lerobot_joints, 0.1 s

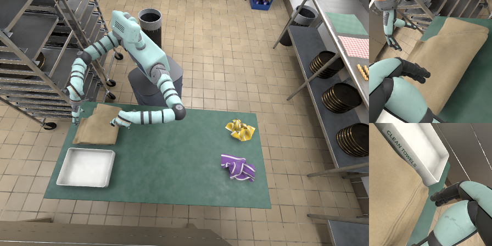R joints 96 21 -64 65 80 -78 45, 640 73 128, 11 -15 -98, 76 65 -2, 81, tips 13 -10 103, 17 89 104, 4 89 105. L joints 51 94 -28 110 136 -79 -4, 466 323 183, -5 7 -100, -54 84 9, 81, tips 13 11 103, 18 -89 104, 3 -90 105. Torso joints 183. Base. Camera 486 861 1147, -32 -29 -90, -76 64 7
{"right_j1.pos": 95.6, "right_j2.pos": 20.8, "right_j3.pos": -64.1, "right_j4.pos": 65.3, "right_j5.pos": 80.2, "right_j6.pos": -77.6, "right_j7.pos": 44.6, "right_grip.pos": 100, "right_thumb_x.pos": 12.8, "right_thumb_y.pos": -10.5, "right_thumb_z.pos": 103.2, "right_index_x.pos": 17.4, "right_index_y.pos": 88.6, "right_index_z.pos": 104.4, "right_middle_x.pos": 3.9, "right_middle_y.pos": 89.5, "right_middle_z.pos": 105.1, "left_j1.pos": 50.6, "left_j2.pos": 94.4, "left_j3.pos": -27.8, "left_j4.pos": 110.1, "left_j5.pos": 135.7, "left_j6.pos": -79.3, "left_j7.pos": -4.0, "left_grip.pos": 100, "left_thumb_x.pos": 12.9, "left_thumb_y.pos": 10.8, "left_thumb_z.pos": 103.1, "left_index_x.pos": 17.7, "left_index_y.pos": -89.3, "left_index_z.pos": 103.9, "left_middle_x.pos": 3.5, "left_middle_y.pos": -89.9, "left_middle_z.pos": 105.2, "t1.pos": 182.8, "forward.pos": 0.0, "left.pos": 0.0, "turn_left.pos": 0.0}

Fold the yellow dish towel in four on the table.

{"right_j1.pos": 95.7, "right_j2.pos": 26.5, "right_j3.pos": -63.9, "right_j4.pos": 78.5, "right_j5.pos": 84.6, "right_j6.pos": -85.8, "right_j7.pos": 57.1, "right_grip.pos": 100, "right_thumb_x.pos": 13.0, "right_thumb_y.pos": -10.9, "right_thumb_z.pos": 103.4, "right_index_x.pos": 17.3, "right_index_y.pos": 88.2, "right_index_z.pos": 104.5, "right_middle_x.pos": 3.9, "right_middle_y.pos": 89.5, "right_middle_z.pos": 105.2, "left_j1.pos": 50.5, "left_j2.pos": 94.3, "left_j3.pos": -27.8, "left_j4.pos": 110.1, "left_j5.pos": 135.5, "left_j6.pos": -79.3, "left_j7.pos": -4.1, "left_grip.pos": 100, "left_thumb_x.pos": 12.5, "left_thumb_y.pos": 11.2, "left_thumb_z.pos": 102.9, "left_index_x.pos": 17.6, "left_index_y.pos": -89.7, "left_index_z.pos": 104.7, "left_middle_x.pos": 3.6, "left_middle_y.pos": -90.0, "left_middle_z.pos": 104.8, "t1.pos": 183.3, "forward.pos": -0.1, "left.pos": 0.1, "turn_left.pos": 0.0}
